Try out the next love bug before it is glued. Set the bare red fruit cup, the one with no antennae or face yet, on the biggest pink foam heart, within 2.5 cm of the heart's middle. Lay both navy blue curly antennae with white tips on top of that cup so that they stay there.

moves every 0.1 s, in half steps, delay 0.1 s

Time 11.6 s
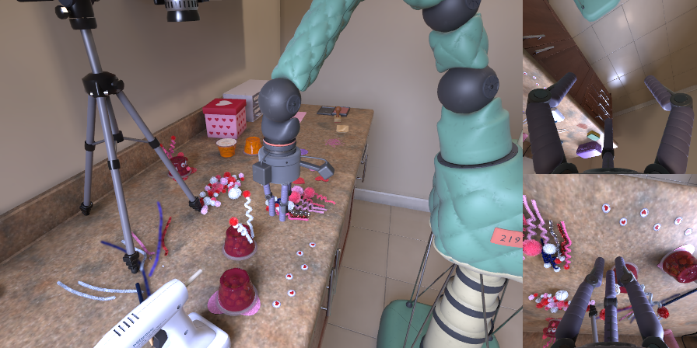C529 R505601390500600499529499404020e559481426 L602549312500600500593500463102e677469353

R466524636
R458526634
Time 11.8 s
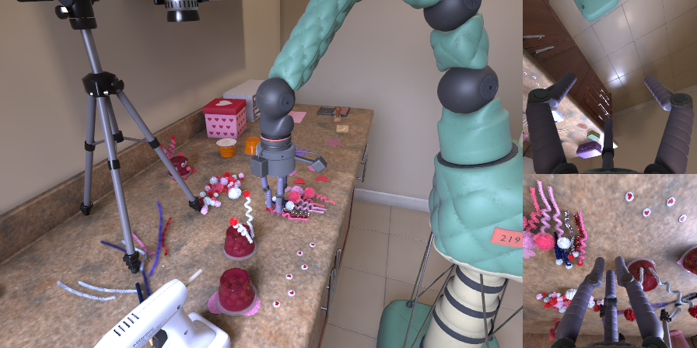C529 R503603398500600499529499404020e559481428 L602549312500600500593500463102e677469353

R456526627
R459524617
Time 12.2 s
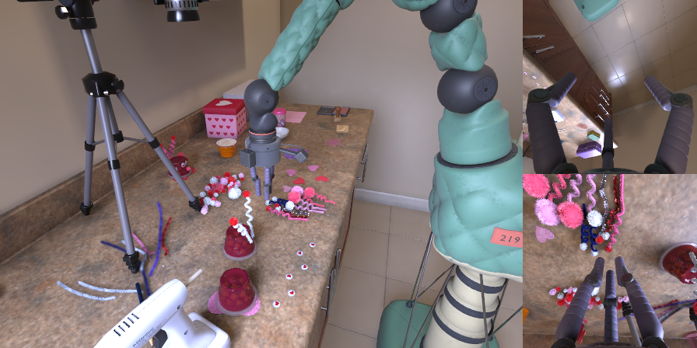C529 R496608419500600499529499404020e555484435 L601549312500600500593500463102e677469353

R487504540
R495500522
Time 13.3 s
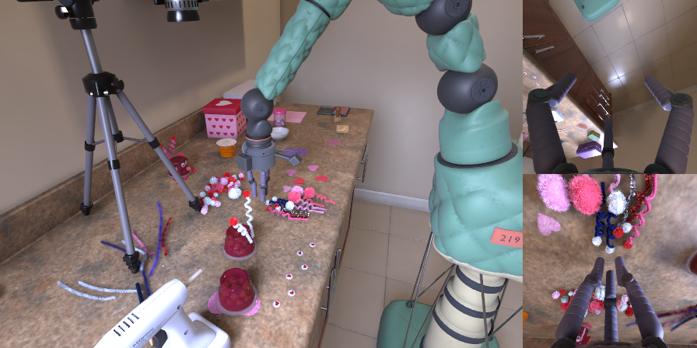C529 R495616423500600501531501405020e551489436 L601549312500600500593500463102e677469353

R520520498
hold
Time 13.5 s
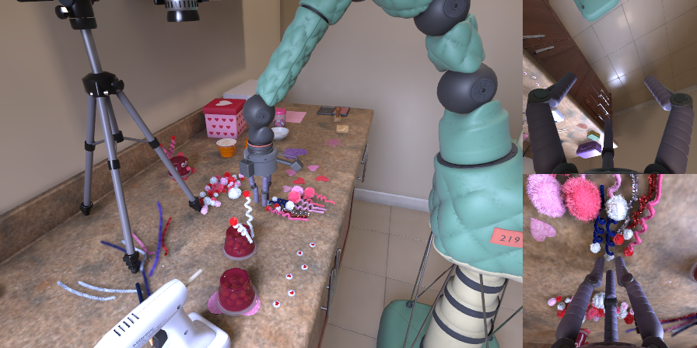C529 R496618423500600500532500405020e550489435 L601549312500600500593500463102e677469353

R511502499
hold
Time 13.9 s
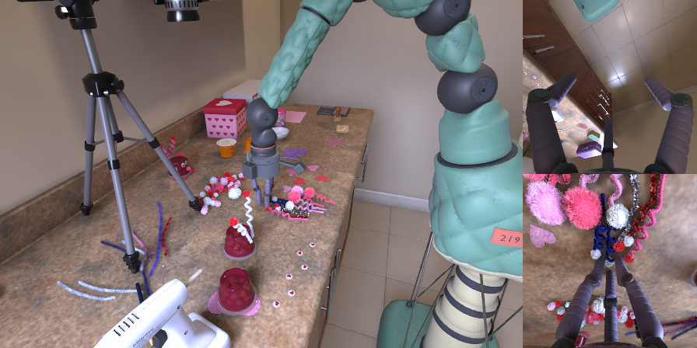C529 R497619422500600500532500405020e551490435 L602549312500600500593500463102e677469353

R502496501500500500491
hold
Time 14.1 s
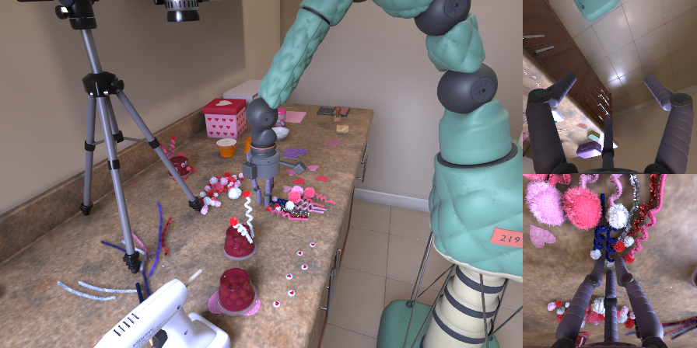C529 R497619422500600500532500405017e551490435 L602549312500600500593500463102e677469353

hold
hold
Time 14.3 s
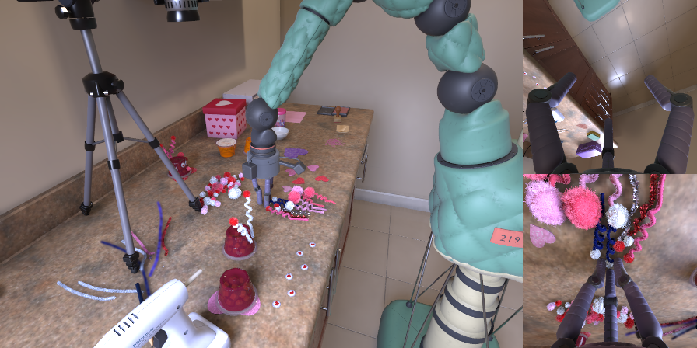C529 R497619422500600500532500405013e550490435 L602549312500600500593500463102e677469353

hold
R503496503500500500497
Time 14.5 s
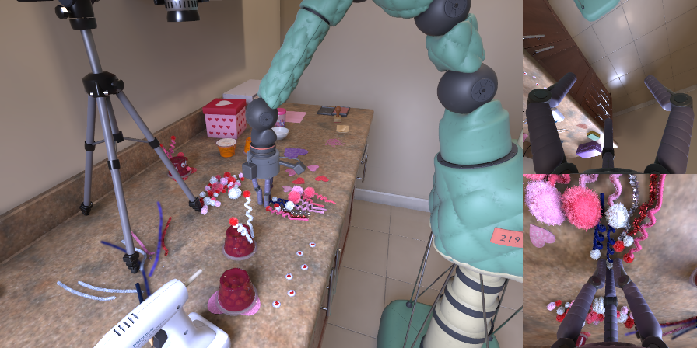C529 R497619422500600500532500405012e550490435 L602549312500600500593500463102e677469353

hold
R504496501500500500496
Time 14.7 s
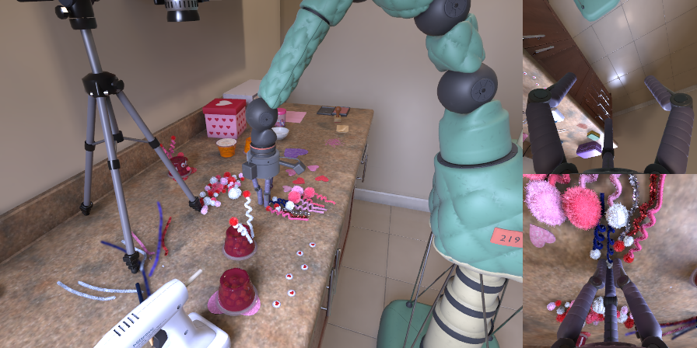C529 R497619422500600500532500405011e550490435 L602549312500600500593500463102e677469353

R502496501500500500509
hold
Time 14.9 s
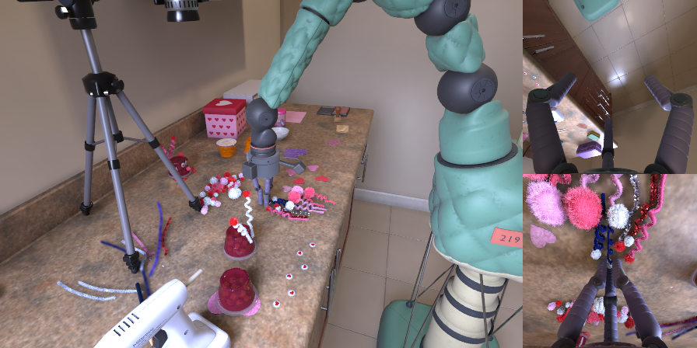C529 R497619423500600500532500405009e550490435 L602549312500600500593500463102e677469353

hold
hold
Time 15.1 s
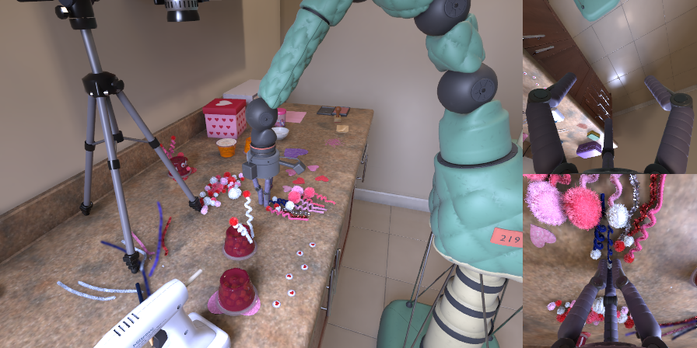C529 R497619422500600500532500405010e550490435 L602549312500600500593500463102e677469353

hold
hold
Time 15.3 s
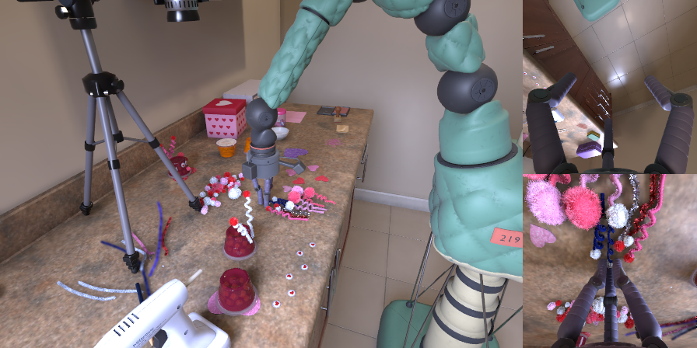C529 R497619422500600500532500405011e550490435 L602549312500600500593500463102e677469353

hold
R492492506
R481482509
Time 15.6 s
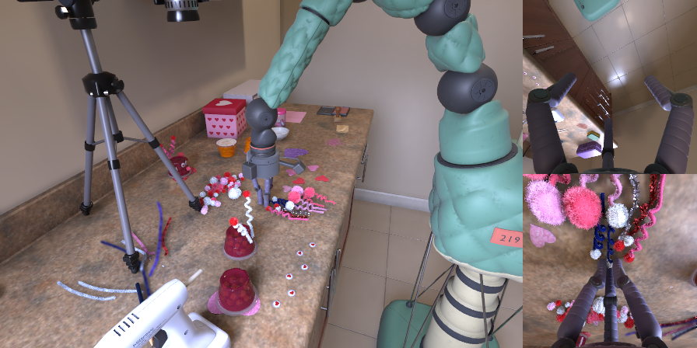C529 R497619422500600500532500405011e550490435 L602549312500600500593500463102e677469353

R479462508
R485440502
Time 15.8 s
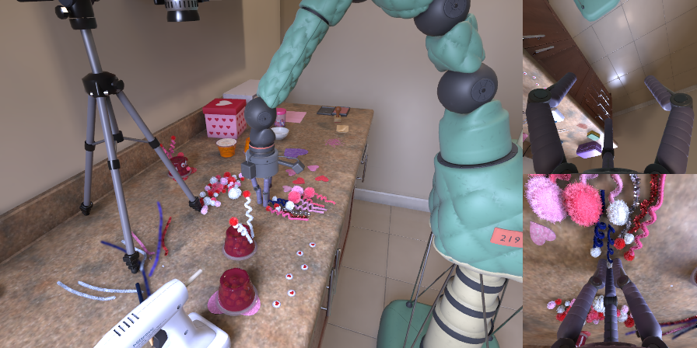C529 R495618423500600500532500405011e550489436 L602549312500600500593500463102e677469353

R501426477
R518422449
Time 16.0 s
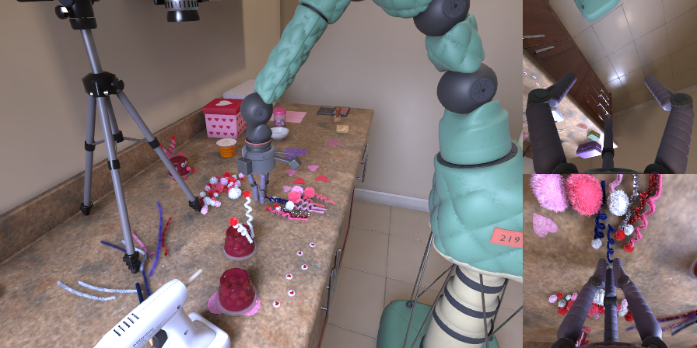C529 R493614423500600500532500405012e552487436 L601549312500600500593500463102e677469353

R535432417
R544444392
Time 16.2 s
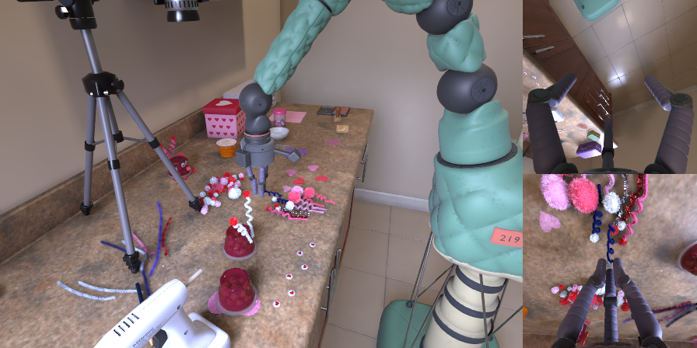C529 R495608419500600500532500405013e555483434 L602549312500600500593500463102e677469353

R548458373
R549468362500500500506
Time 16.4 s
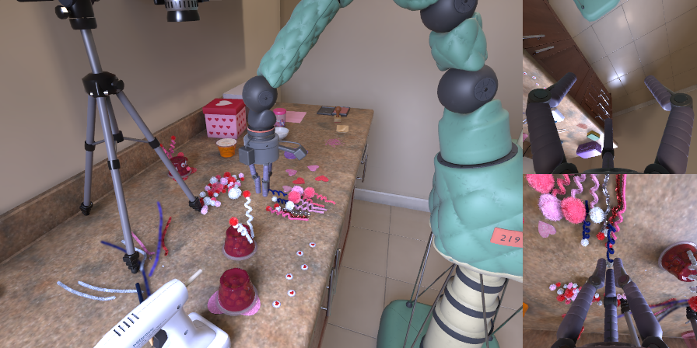C529 R497604413500600501532501405014e557482433 L602549311500600500593500463102e677469353

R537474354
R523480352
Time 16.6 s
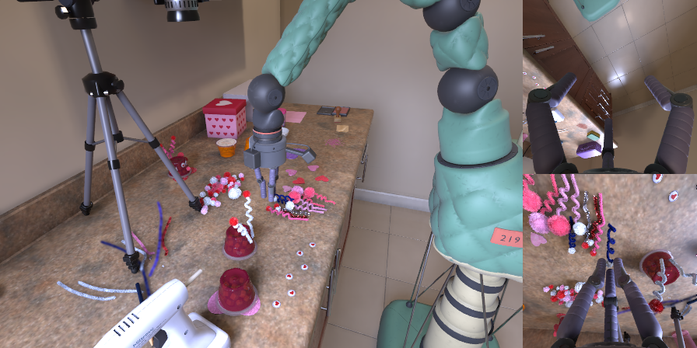C529 R501601399500600501532501405014e559481428 L602549311500600500593500463102e677469353

R501484349
R482488350
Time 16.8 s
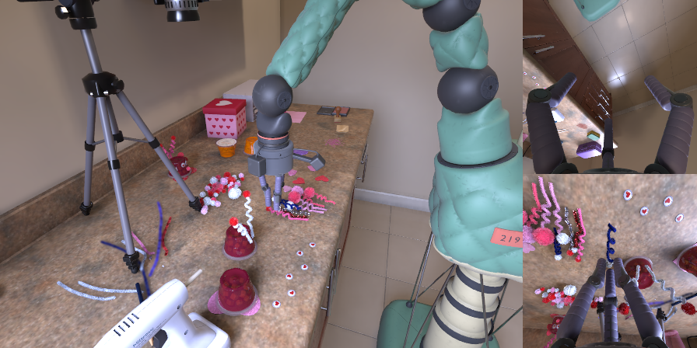C529 R503600391500600501532501405013e558481426 L602549312500600500593500463102e677469353

R465492353497500501500
R453496357
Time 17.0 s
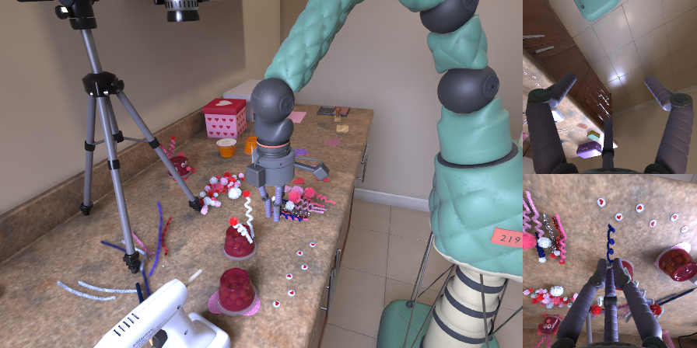C529 R501599376500600501532501405011e554485417 L602549312500600500593500463102e677469353

R438498371
R426500389
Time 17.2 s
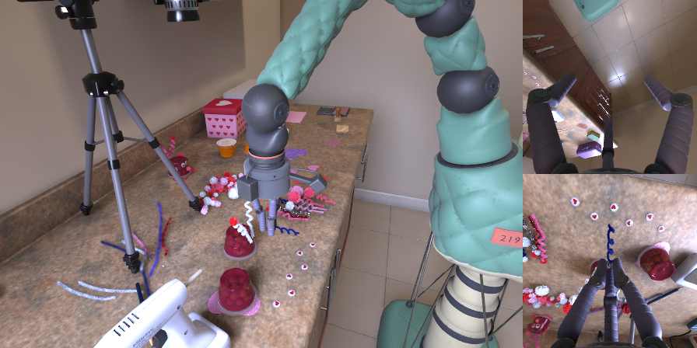C529 R497599365500600501532501405011e551490410 L601549311500600500593500463102e677469353

R413502410
R408506427
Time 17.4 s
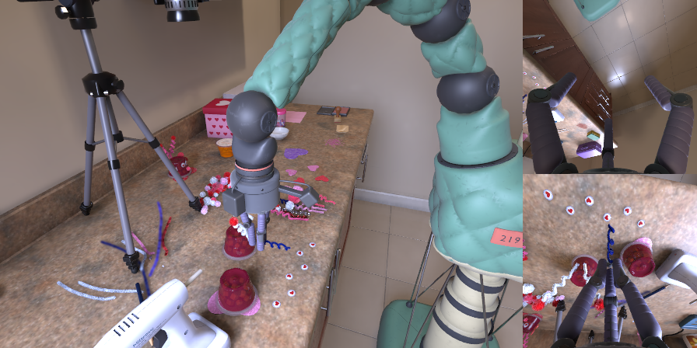C529 R491600356500600501532501405011e547496405 L602549311500600500593500463102e677469353

R417506445
R435504459
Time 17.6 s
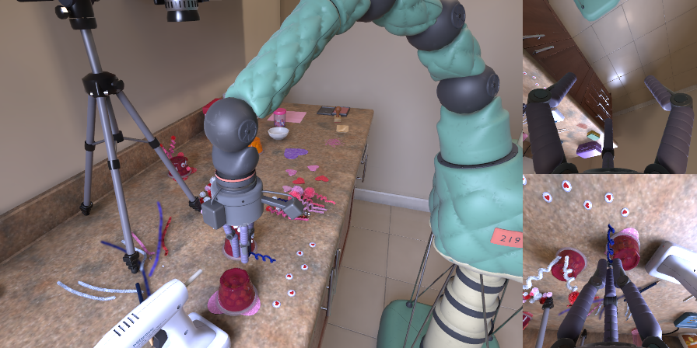C529 R483600350500600501532501405011e543502400 L602549311500600500593500463102e677469353

R461500477
hold
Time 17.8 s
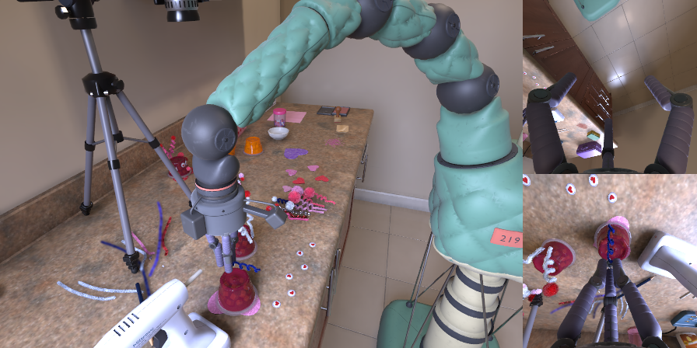C529 R478601347500600501532500405011e541506397 L601549311500600500593500463102e677469353

R494496498
hold
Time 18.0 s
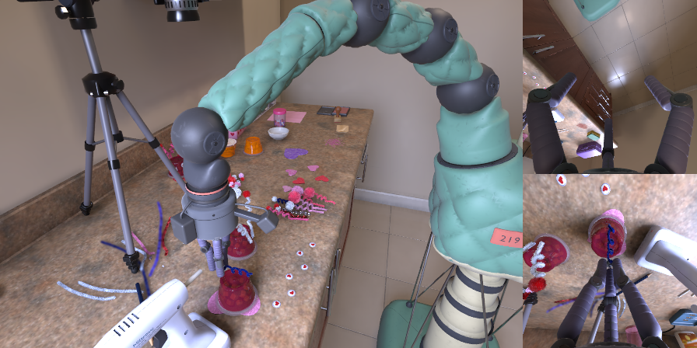C529 R477601346500600500532500405011e541507397 L602549311500600500593500463102e677469353

hold
hold
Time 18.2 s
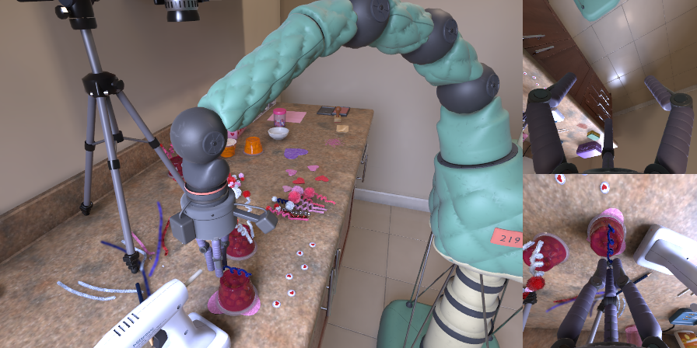C529 R476601346500600500532500405011e541507397 L602549312500600500593500463102e677469353

R502510501500504500500
R502522501500506500500
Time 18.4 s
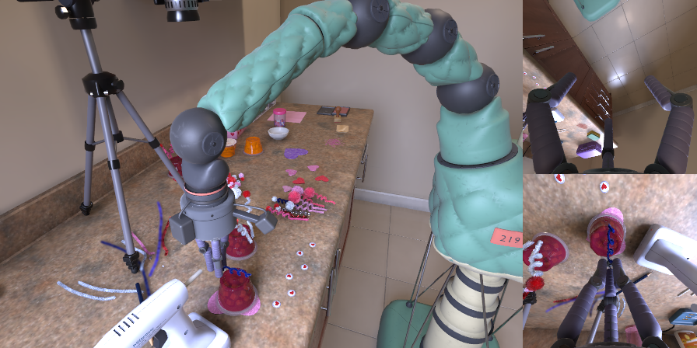C529 R476601346500600500531500405011e541507397 L602549311500600500593500463102e677469353

R502526501500506500500
R502522501500504500510
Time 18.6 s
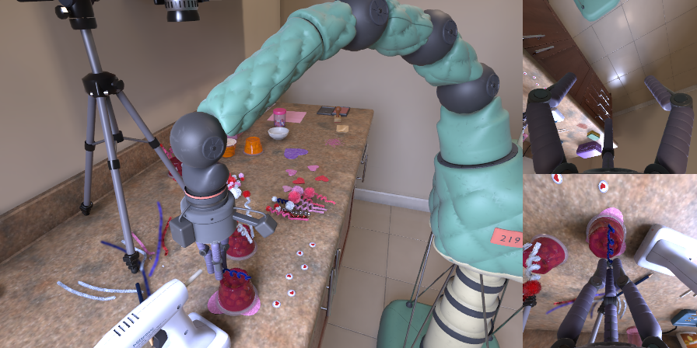C529 R476603346500600500530500405011e541508396 L602549312500600500593500463102e677469353

R502512501500502500504
hold
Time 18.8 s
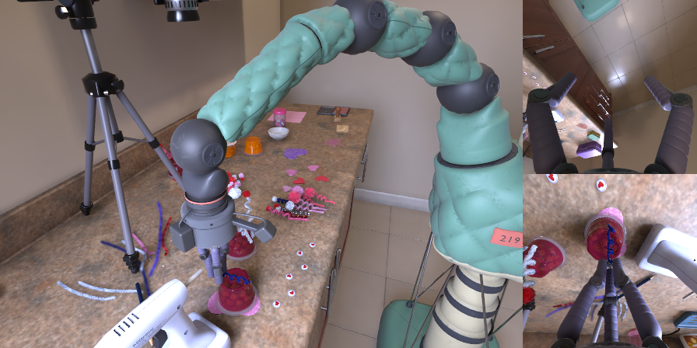C529 R476606346500600500529500404011e540510396 L601549311500600500593500463102e677469353

hold
hold
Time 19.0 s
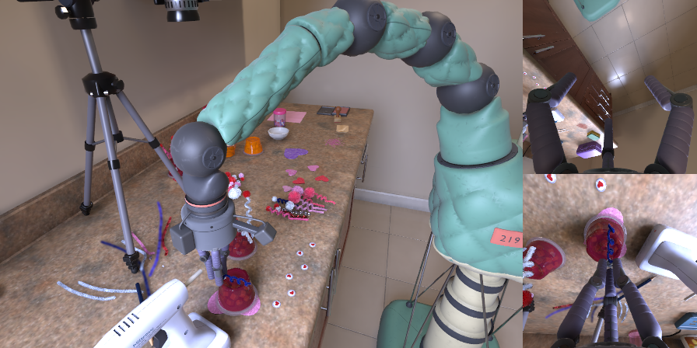C529 R476606346500600500529500404014e540510396 L602549312500600500593500463102e677469353

hold
R503496503498500499505
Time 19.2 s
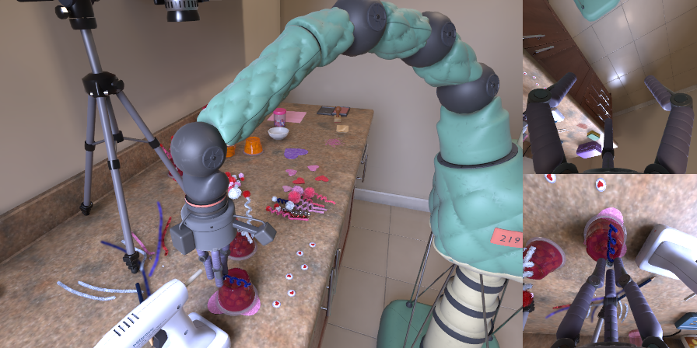C529 R476606346500600500529500404015e540510396 L602549312500600500593500463102e677469353

hold
hold
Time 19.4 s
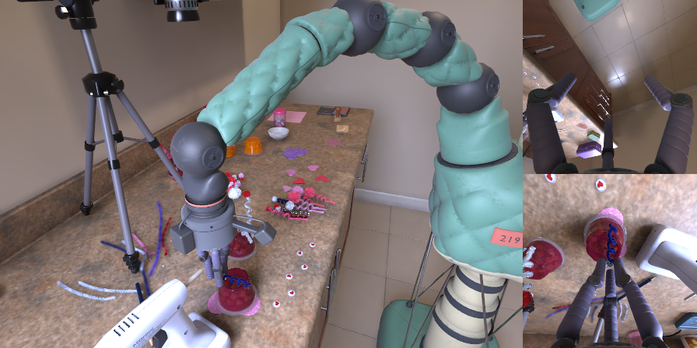C529 R476606346500600500529500404015e540510396 L602549311500600500593500463102e677469353

hold
hold
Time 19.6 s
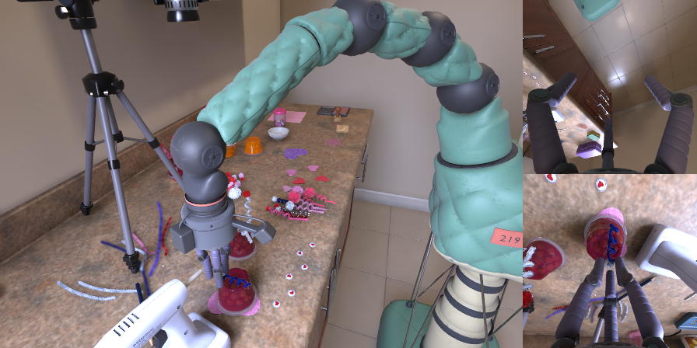C529 R476606346500600500529500404020e540510396 L602549312500600500593500463102e677469353

hold
R499476502
